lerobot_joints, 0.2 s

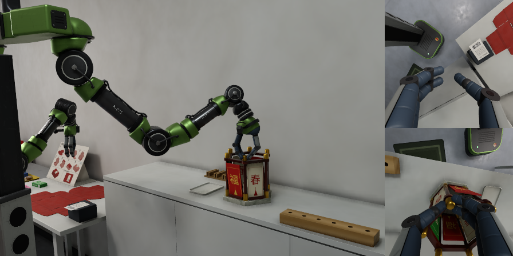R joints 48 38 84 -23 -95 -143, 461 -698 200, 0 10 -99, 5 99 10, 8, tips 0 -13 145, 12 13 146, -12 12 146. L joints -13 1 132 -24 -106 -151, 437 177 160, -9 -2 -100, 87 49 -9, 19, tips 0 19 145, 12 -18 147, -12 -18 146. Torso joints 811. Base. Camera -868 -1120 509, 89 43 -14, 43 -90 -3
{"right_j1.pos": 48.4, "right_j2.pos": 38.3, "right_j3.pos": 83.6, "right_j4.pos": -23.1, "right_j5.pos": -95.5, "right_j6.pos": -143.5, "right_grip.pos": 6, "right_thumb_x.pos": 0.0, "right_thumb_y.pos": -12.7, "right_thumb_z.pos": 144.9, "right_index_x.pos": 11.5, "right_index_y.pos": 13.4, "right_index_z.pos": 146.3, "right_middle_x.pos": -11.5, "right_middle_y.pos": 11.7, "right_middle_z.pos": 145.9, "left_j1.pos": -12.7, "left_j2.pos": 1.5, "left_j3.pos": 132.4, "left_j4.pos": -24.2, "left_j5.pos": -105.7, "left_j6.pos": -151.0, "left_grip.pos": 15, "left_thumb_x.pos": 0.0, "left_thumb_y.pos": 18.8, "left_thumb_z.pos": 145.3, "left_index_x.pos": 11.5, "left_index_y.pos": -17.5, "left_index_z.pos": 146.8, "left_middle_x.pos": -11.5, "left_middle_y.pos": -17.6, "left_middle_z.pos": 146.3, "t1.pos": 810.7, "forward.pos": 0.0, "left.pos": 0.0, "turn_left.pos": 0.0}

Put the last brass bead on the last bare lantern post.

{"right_j1.pos": 48.4, "right_j2.pos": 38.3, "right_j3.pos": 83.6, "right_j4.pos": -23.1, "right_j5.pos": -95.5, "right_j6.pos": -143.5, "right_grip.pos": 0, "right_thumb_x.pos": 0.0, "right_thumb_y.pos": -7.2, "right_thumb_z.pos": 142.9, "right_index_x.pos": 11.5, "right_index_y.pos": 7.4, "right_index_z.pos": 144.3, "right_middle_x.pos": -11.5, "right_middle_y.pos": 7.2, "right_middle_z.pos": 143.9, "left_j1.pos": -12.7, "left_j2.pos": 1.5, "left_j3.pos": 132.4, "left_j4.pos": -24.2, "left_j5.pos": -105.7, "left_j6.pos": -151.0, "left_grip.pos": 15, "left_thumb_x.pos": 0.0, "left_thumb_y.pos": 18.9, "left_thumb_z.pos": 145.1, "left_index_x.pos": 11.5, "left_index_y.pos": -17.6, "left_index_z.pos": 146.2, "left_middle_x.pos": -11.5, "left_middle_y.pos": -17.7, "left_middle_z.pos": 146.3, "t1.pos": 810.7, "forward.pos": 0.0, "left.pos": -0.1, "turn_left.pos": 0.0}
